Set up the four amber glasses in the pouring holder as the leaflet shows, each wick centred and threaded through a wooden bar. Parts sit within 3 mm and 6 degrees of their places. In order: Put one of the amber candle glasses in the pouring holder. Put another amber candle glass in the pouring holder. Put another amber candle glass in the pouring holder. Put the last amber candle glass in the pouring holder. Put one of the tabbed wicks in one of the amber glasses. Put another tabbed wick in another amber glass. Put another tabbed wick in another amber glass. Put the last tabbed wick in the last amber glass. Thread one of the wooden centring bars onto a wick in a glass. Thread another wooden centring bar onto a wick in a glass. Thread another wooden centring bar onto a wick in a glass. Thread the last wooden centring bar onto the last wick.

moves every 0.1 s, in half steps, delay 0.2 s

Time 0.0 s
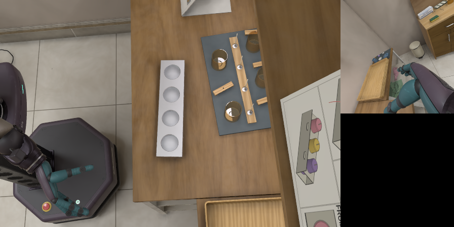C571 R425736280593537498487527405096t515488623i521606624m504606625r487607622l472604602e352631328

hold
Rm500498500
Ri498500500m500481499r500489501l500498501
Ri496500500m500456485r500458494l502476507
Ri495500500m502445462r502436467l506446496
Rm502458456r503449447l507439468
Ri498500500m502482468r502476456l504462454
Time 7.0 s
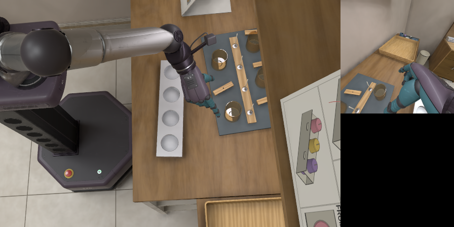C571 R513756351547588504510500401072t515488623i516605624m506544575r490540567l479539559e423658339

R538580499502524499500t500512501i500489501
R542592499501528497500t500513501i500492501
R536586500501522497500t500506500i500494500
R527568500499514498500t500502500
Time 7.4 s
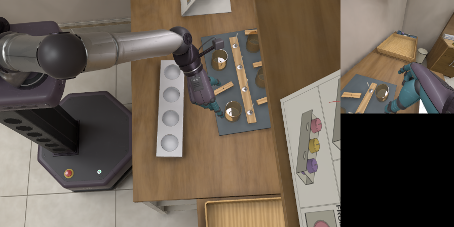C571 R517764350547588501502500400059t515496624i516597625m506544575r490540567l479539559e430664340

R515540499t500507501i500490501m500500499r500500498
R508520498t500502500i500498500r500500499
R502506499t500508501i500492501r500501499l500500499
Rt500498500i500502500l500501500
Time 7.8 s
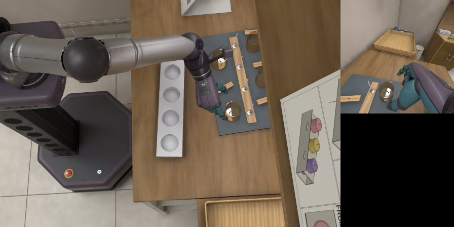C571 R522774350547588497494500400049t515503625i516590626m506544574r490540566l479539559e439674343

hold
Rm500500501l500500501
R500502500t500501499i500499499
R506516499t500503500i500496500m500499500
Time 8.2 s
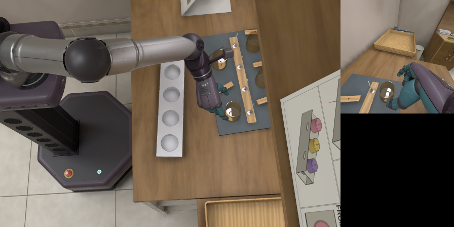C571 R522775350547588497494500400049t515503625i516590626m506544574r490541566l479540559e439675343

R515532499t499502500i499498500
R523548497t500504500i500495500m500500499
R528556497t500500499i500501500m500501500
R526552498
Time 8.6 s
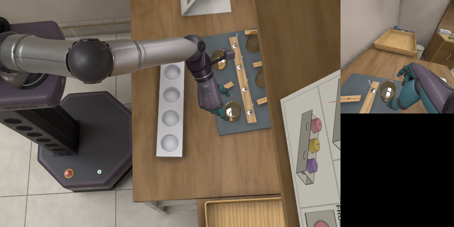C571 R524778350547588497494500400045t515505625i515588626m506543574r490541566l478539560e441676343

R521542498t500498500m500500501
R513526498
R504512500
R500504500
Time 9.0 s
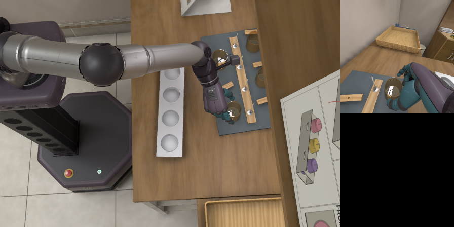C571 R528786349547588497494500400046t515505624i515588626m506544574r490541566l478539560e445684345

Rt500505500i500496500
hold
Ri500496500
Rt500504500i500496500
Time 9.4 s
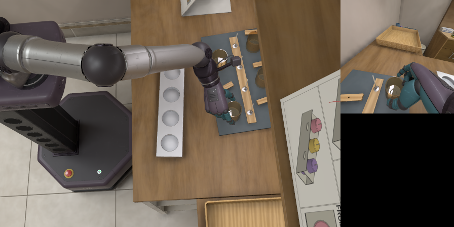C571 R528787349547588497494500400043t515507624i515586626m506544575r490541566l478539560e446685345

Rt500504500i500496500
Ri500495500
Rt500504500i500495500
Rt500499500i500495500
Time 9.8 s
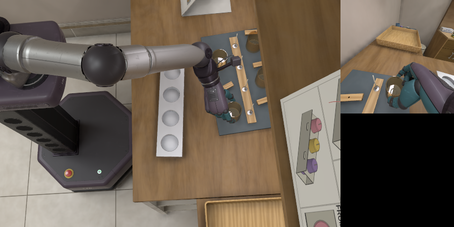C571 R528787349547588497494500400036t515511624i515581626m506544575r490541566l478539560e446685345

Rt500503500m500500499
Rt500511499i500491499m500500497r500500498l501500498
Rt501519498i501485498r500500497
Ri501484497m500500497l501500497
Rt501519497i502482497m500500497r500500497l501500497
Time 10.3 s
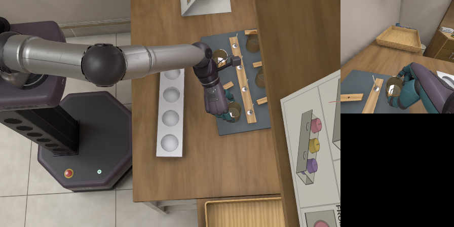C571 R528787349547588497494500400034t515512624i515578626m506544573r490541565l479539559e446685345

Rt501519497m500500497r500500497
Ri502482497m500500497l500500498
Rm500500497r500500497l500500498
hold
Rm500500497r500501497l500501498
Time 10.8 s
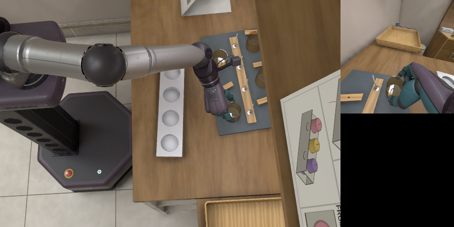C571 R528787349547588497494500400032t515514624i515578626m506544568r490540560l479539555e446685345

hold
R497494499m501500497r500501498l500501498
R489480496
R478462491500502500500
R448452477500506500500m500501499r499501499l500501499e467452474
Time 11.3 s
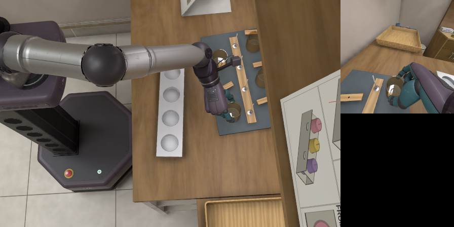C571 R528786349547588497494500400032t515514624i515578626m507544564r490541557l478540552e445685345

R417452464500510500500e453440465
R391460452500514500500
R376468446500518500500
R369478445500520500500
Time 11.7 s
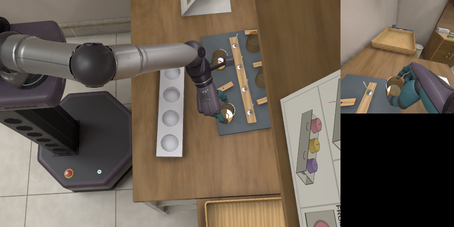C571 R520780346547588495490500400033t515514624i515578625m507545563r490542556l478541551e441679342

R366484444500522500500
R365492443500522500500
R365496443501522502500e443458473
R371504444501518502500e447466471
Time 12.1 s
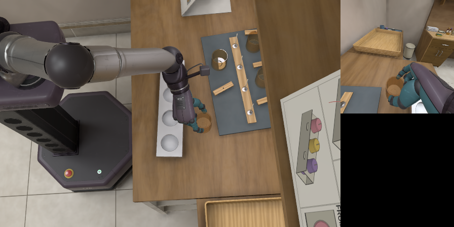C571 R500777337547588491480500402033t515514624i515578625m507545563r490542556l478541551e432669337

R380510449501516502500e455476473
R403518459e471488479
R429522471e485498483
R458518483e495504489
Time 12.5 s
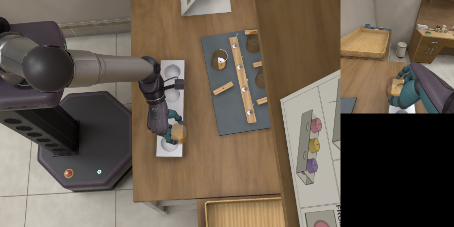C571 R481777329546588486471500404033t515514624i515578625m507545563r490542556l478541551e423662333

R478510493500502500500
hold
hold
hold
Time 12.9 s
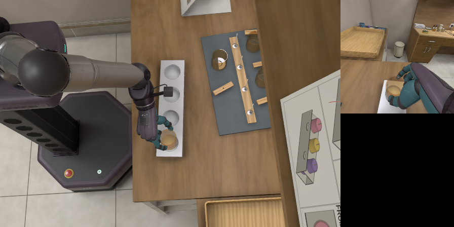C571 R474780326545588486469500405033t515514624i515578625m507545563r490542556l478541551e421662330

hold
R498500501
R500504500
R500508500
R500512500
R498514501
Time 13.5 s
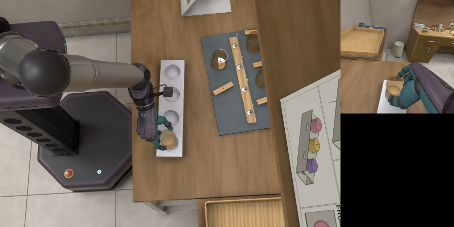C571 R474781326545588485469500405033t515514624i515578625m507545563r490542556l478541551e422662330

R498514501
R498514501
R498514501
R498514501
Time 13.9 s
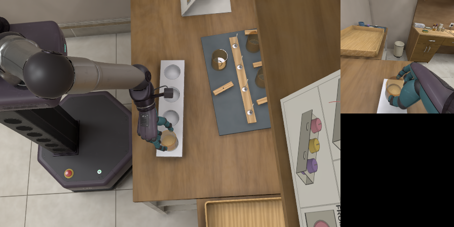C571 R474783326545588485469500405033t515514624i515578625m507545563r490542556l478541551e423664330

R498514501
R498514501
R498510501
hold
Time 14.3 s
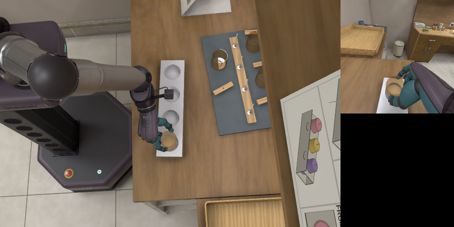C571 R474786326545588485469500405033t515514624i515578625m507545563r490542556l478541551e425666330

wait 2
Rt501510499i501490499
R497500499t500501500i500499500
Rt500498500i500502500
Rt500496500i500504500
Rt500493500i500509500m500499502r500499502l500499501
Rt500493500m500499506r500500504l500499503
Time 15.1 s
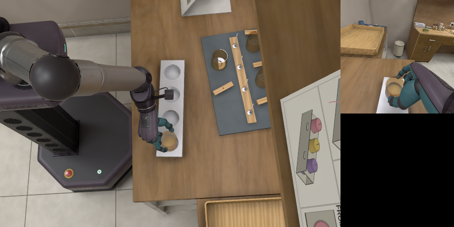C571 R474786326545588485469500405036t515512624i515580626m507545563r490542556l478541551e426667330

Rt500496500i500505500m500498507r500499503
Rt500499500i500501500m500499507r500499506l501499505
R498494501t500501500m499500506
R500472504r500499504
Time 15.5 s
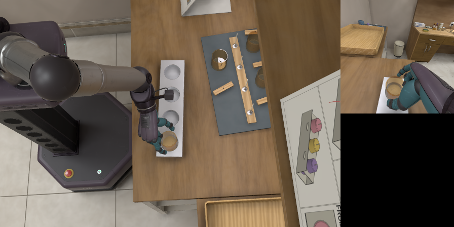C571 R474786326545588485469500405045t515505624i515588626m507543569r490541560l478540554e426667329

R505448513500498500500t500497500i500503500r500500502l500500502
R517430538500492500500r500500502
R533428566498484501500i500503500l500500502e482458536
R548438595498478501500e498472541
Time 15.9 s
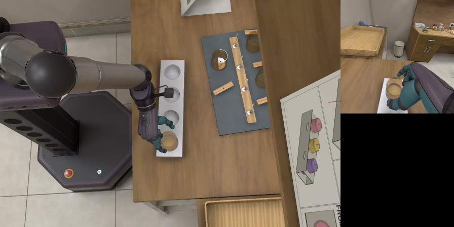C571 R475782327545588486469500405047t515505624i515589626m506543574r490540564l478539558e424664330

R559450611500474500500l501500501e515486542
R564462622500470500500e527496545
R566474626500468500500e536506545
R565482628500466500500e541514546
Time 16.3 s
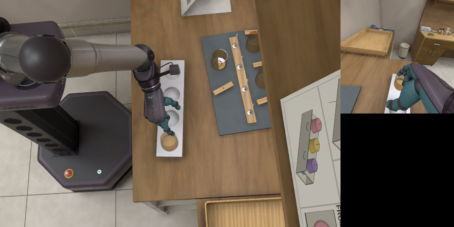C571 R482773341546588490480500402049t515503624i515591626m506543574r490540566l478539559e423659336

R565488628500466500500e543520545
R568492629500466500500
R568498629500466500500
R570502628500466500500
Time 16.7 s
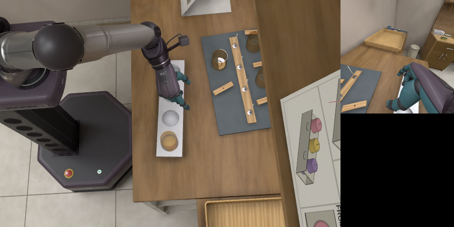C571 R493770361547588499498500400050t515503624i515591626m506543574r490540566l479539559e428660343

R569506627502468499500
R568512620502472499500
R566518612502476499500
R554522589500484500500
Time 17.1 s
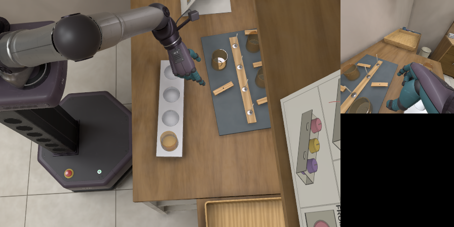C571 R506771384546589508517500401050t515503624i515591626m506543574r490540566l479539559e438667354

R542522564500490500500
R525516537
hold
hold
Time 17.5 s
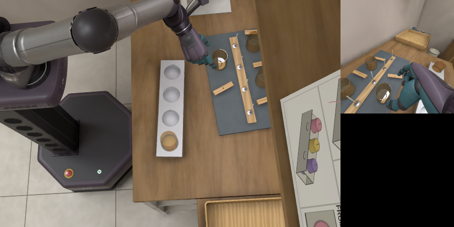C571 R513774396545589511524500403050t515503624i515591626m506543574r490540566l479539559e443672360

hold
hold
R507516501t500503500i500497500
R515534503t500505500i500496500e521536505
R523552506t500502500i500498500
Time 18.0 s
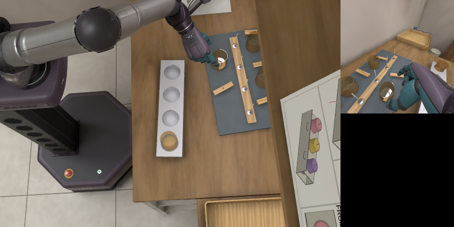C571 R514775397545589511525500403049t515503624i515591626m506543574r490540566l479539559e444674361

R526556507t500506500i500495500
R523552506t500499500i500500499
R519542506i500501500
R513526503
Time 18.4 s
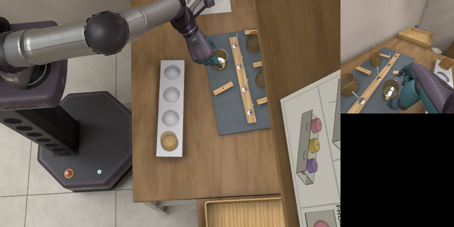C571 R518782398545589511524500403042t515508624i515586626m506543574r490540566l479539559e448680362

hold
hold
Rt500504500i500496500
hold
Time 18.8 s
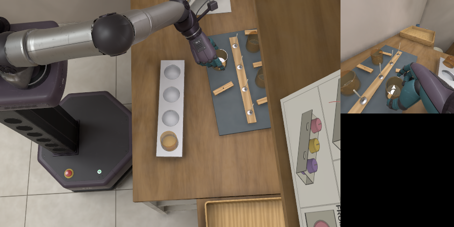C571 R520787399545589511524500403045t515505624i515589626m506543574r490540566l479539559e450685364

Rt500504500i500496500
Rt500504500i500496500
Rt500504500i500496500
Rt500504500i500496500
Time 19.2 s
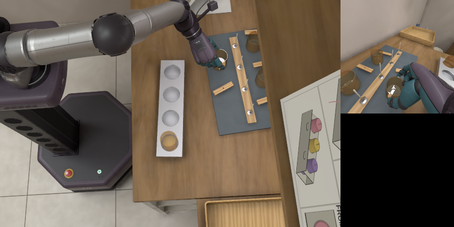C571 R520787399545589511524500403040t515509624i515584626m506543574r490540566l479539559e450685364

Ri500496500
Rt500503500i500495500
Rt500499500i500499500
Rt500506499i500494499m500500499r500500499l500500499
Rt501513498i501487498m501500497r500500497l500500497
Rt501518498i502483498
Ri502484498m500500497r500500497
